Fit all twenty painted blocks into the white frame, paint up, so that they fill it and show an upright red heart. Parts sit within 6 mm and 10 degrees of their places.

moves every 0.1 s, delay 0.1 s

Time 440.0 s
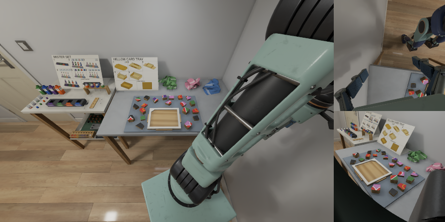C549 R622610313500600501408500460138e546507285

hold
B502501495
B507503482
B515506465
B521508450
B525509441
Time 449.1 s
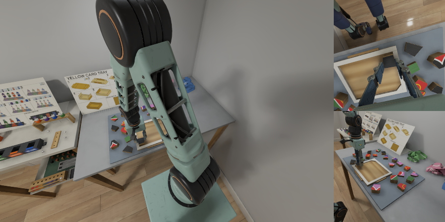C549 R460663331499600500406499465040e489515303

R503502498500501500500
R501503499
R500505500
R500505500
R500505499
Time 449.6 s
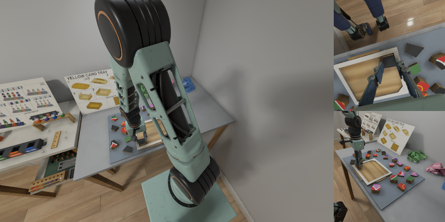C549 R461664331500600500406500466040e488516303

R499505498
R499504498
R500502499
hold
hold
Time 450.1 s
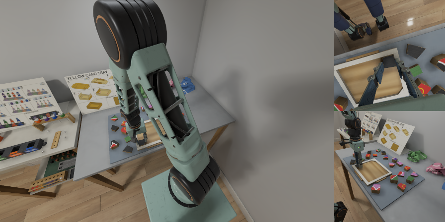C549 R460666330499600500406500466040e487517304

R500502500500500499510
R500502500500500499509
hold
hold
R500498500500500500500
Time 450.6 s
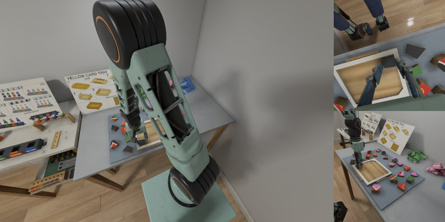C549 R460666330500600500406500466048e487517304

R500494500
R498489499500502500500
R495486496500506500500e507493492
R488489492500515500522e501495489
R480494487500527500500
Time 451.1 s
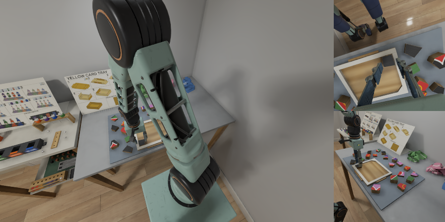C549 R459662329500600500405500470049e489515302

R474499483500534500500
R472500481500537500500
R473502483500536500500
R477505485500531500500
R483507489501523501500
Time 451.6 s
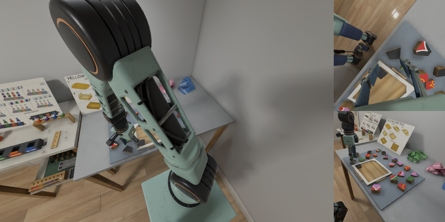C549 R446661321500600499405500530071e480516293

R490508493501513501500
R496507497500505501500
R499505500
R500504500500500500500
hold
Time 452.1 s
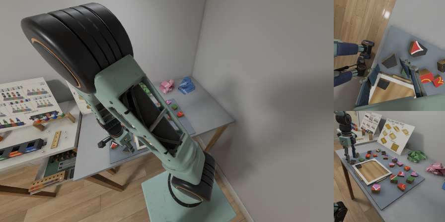C549 R441664317499600500414499552071e474518290

hold
hold
hold
hold
R501505500
R501508500499500500500
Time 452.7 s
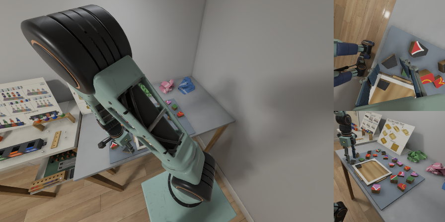C549 R441665317499600500414499552071e474519290

R501508500
R500505501
R500502500
hold
R500500500
hold
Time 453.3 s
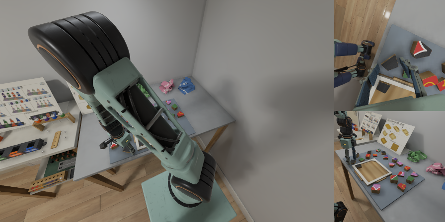C549 R441668317499600499414500552071e472520292

R500500500500500500460
R500500500500500500460
R500500500500500500460
hold
R500500500500500500460
R500500500500500500460
R500500500500500500490
R500500500500500500490
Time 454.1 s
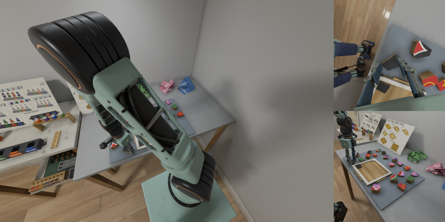C549 R441668317499600499414500552054e472520292

R500499500500500500490
R501494500
R504488502500499500500
R515483507500495500500
R527480512500491500500
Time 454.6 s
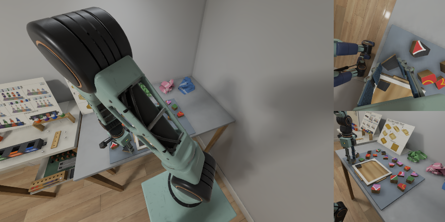C549 R442665317499600499414500551054e474519291

R539484516500488500500
R546490520500486500500
R549496522500485499500
R549499522500485499500
R549501521500485499500
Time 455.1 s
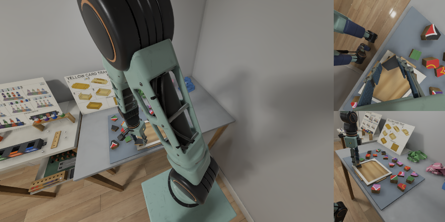C549 R463658327498600500405499530054e491512295

R548502521500485499500
R544504519500486499500
R536506515500489499500
R523507510500493499500
R511507505501496499500
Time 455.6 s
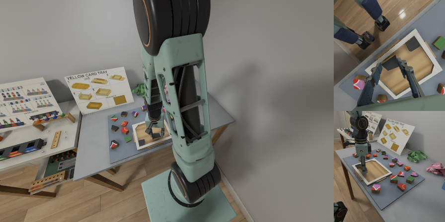C549 R487660337499600499400499504054e503511304

R504505502
R501504500
R500503500
hold
hold
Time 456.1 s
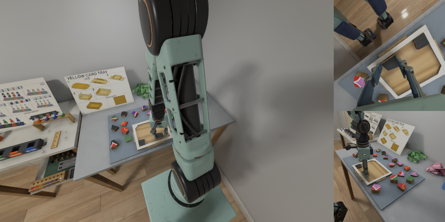C549 R490663339500600500400500501054e503513307

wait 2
R500501500
R501502501499499501500
R501504501
R500505500
R500505498
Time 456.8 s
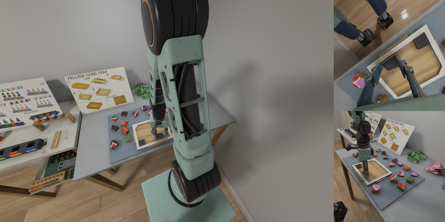C549 R490664339499600499400499500054e504513308

R501505498
R501504499
hold
R500501500
hold
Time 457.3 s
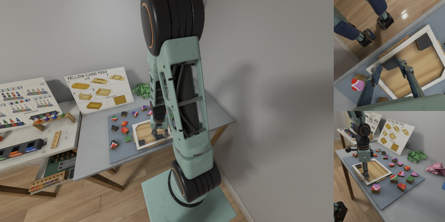C549 R491666338499600499400499500054e503514310

hold
R500500500500500500510
R500500500500500500509
hold
hold
R500498500
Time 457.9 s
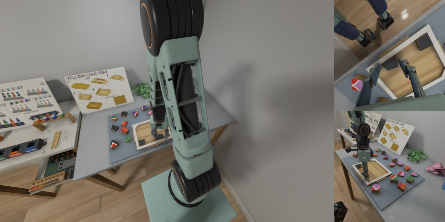C549 R491666338499600499400499500063e503514310

R500493500
R497488501
R491486504500501500500
R479490509500502500489
R465495515500503500500
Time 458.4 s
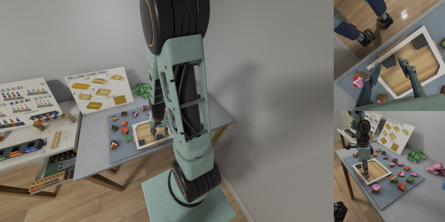C549 R489662339499600499400499501063e504512306

R454499519500504499500
R449500521501505500500
R448501522501505500500
R448500522500504500500
R448500522500504501500
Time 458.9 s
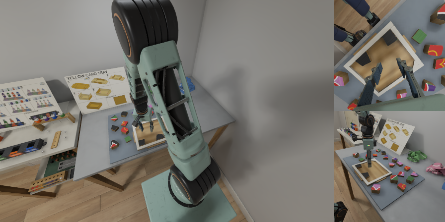C549 R465660349500600500400500509052e490518309

R449500521501505501500
R449501521501505501500
R448502522501504501500
R452504520501504501500
R458506517501504501500
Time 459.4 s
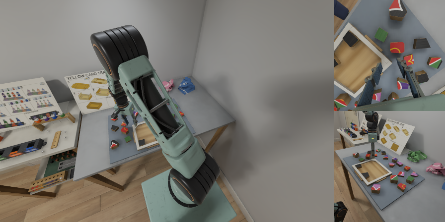C549 R436660361500600499402500517052e475529313

R469507513
R484507507501501500500
R493507503
R498506501
R500504501500500501500
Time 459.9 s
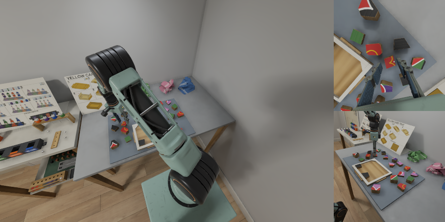C549 R422664367500600500402500521052e467539316

hold
hold
hold
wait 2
R499504500
R499508500500501500500
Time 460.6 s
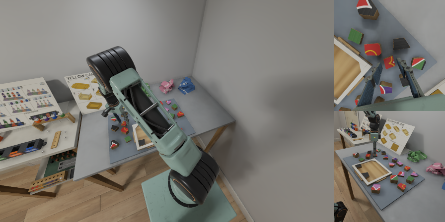C549 R422665367499600500402500521052e467539317

R500510500
R500510500
R500506500
R500503500
hold
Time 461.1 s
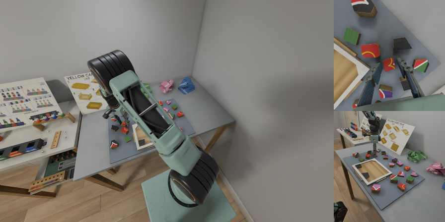C549 R422669367499600500403500522052e466542318

hold
hold
R500500500500500500460
R500500500500500500460
R500500500500500500460
R500501500500500500460
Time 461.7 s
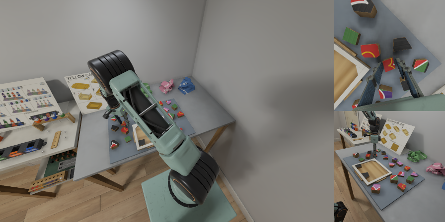C549 R422669367499600500403499522041e466542318

hold
hold
R504497499500502500500
R510491498500506500500
R522484495500513500500
